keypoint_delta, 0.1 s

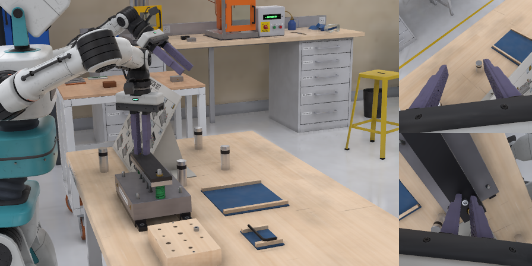R -176 492 1618, 0 100 -1, -93 0 36, 17. L -58 314 1952, 72 64 -26, -34 0 -94, 72. Base. Camera 636, -1 27 96, 100 3 0

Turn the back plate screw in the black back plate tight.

R501500499504500517500500483 L500500500500501500500501500 B500500500
